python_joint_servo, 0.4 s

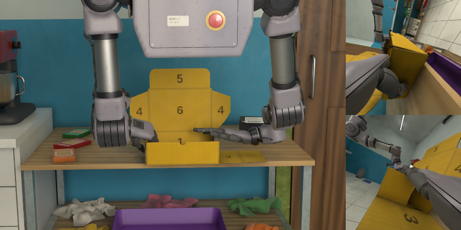R joints 14 10 68 89 -91 -86, 428 -110 838, -11 68 -72, 17 73 66, 29, tips 56 104 74, 30 143 97, 5 154 102, -20 145 97, -44 121 87. L joints -5 -3 107 45 -72 -109, 454 124 849, 60 -12 -79, 7 99 -10, 3, tips 13 -38 122, 21 -55 125, 5 -55 125, -12 -56 121, -30 -57 110. Torso joints 537. Base. Camera -1346 89 1309, 98 -3 -18, -3 -100 -1
right.servo_j([0.245, 0.176, 1.189, 1.557, -1.591, -1.507])
right.gripper.move(0.029)
right.move_thumb(0.056, 0.104, 0.074)
right.move_index(0.030, 0.143, 0.097)
right.move_middle(0.005, 0.154, 0.102)
right.move_ring(-0.020, 0.145, 0.097)
right.move_little(-0.044, 0.121, 0.087)
left.servo_j([-0.093, -0.044, 1.865, 0.785, -1.259, -1.896])
left.gripper.move(0.003)
left.move_thumb(0.013, -0.038, 0.122)
left.move_index(0.021, -0.055, 0.125)
left.move_middle(0.005, -0.055, 0.125)
left.move_ring(-0.012, -0.056, 0.121)
left.move_little(-0.030, -0.057, 0.110)
torso.move(0.537)
base.move(0.000, 0.000, 0.000)

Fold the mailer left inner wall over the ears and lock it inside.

right.servo_j([0.095, 0.341, 1.497, 1.611, -1.525, -1.371])
right.move_thumb(0.056, 0.104, 0.075)
right.move_index(0.031, 0.143, 0.097)
right.move_ring(-0.020, 0.144, 0.098)
right.move_little(-0.044, 0.120, 0.087)
left.servo_j([-0.106, -0.040, 1.863, 0.793, -1.248, -1.907])
left.gripper.move(0.000)
left.move_thumb(0.020, -0.073, 0.103)
left.move_index(0.019, -0.031, 0.113)
left.move_middle(0.005, -0.042, 0.119)
left.move_ring(-0.012, -0.051, 0.119)
left.move_little(-0.030, -0.052, 0.109)
